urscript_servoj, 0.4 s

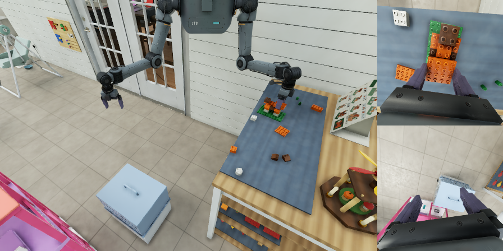R joints 16 15 41 74 1 -96 -44, 415 -602 916, 0 0 -100, 0 100 0, 94. L joints 11 2 37 97 -19 -108 36, 417 473 962, -1 0 -100, -82 58 1, 63. Torso joints 580. Base. Camera 1385 -21 1698, -71 -6 -70, -6 100 -2
servoj([0.2810, 0.2579, 0.7178, 1.2932, 0.0195, -1.6722, -0.7742]) # right
rq_move(0) # right
servoj([0.1917, 0.0287, 0.6542, 1.6940, -0.3284, -1.8861, 0.6215]) # left
rq_move(84) # left
set_torso([0.580])
set_base([0.000, 0.000, 0.0000])

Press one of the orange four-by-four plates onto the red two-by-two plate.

servoj([0.2803, 0.2580, 0.7185, 1.2944, 0.0193, -1.6731, -0.7747]) # right
servoj([0.1798, 0.0251, 0.6547, 1.6908, -0.3278, -1.8682, 0.6225]) # left
rq_move(112) # left
set_base([0.000, 0.000, -0.0001])
